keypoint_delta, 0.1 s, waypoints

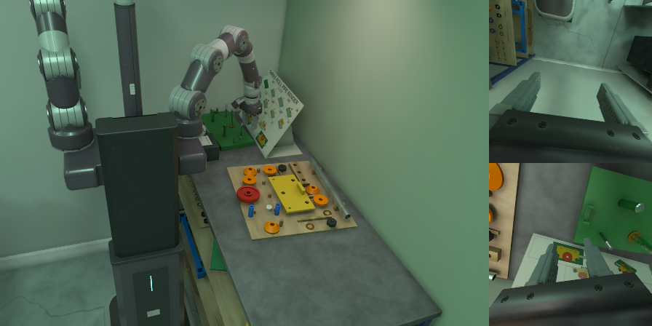R 99 941 1632, 3 100 7, -73 -2 68, 44. L -623 715 1432, 0 100 0, -95 0 -33, 94. Base. Camera 1082, 5 58 81, 100 -8 0

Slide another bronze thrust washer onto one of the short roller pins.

R515505471496499491506500500 L500500500500500500500500500 B500500501
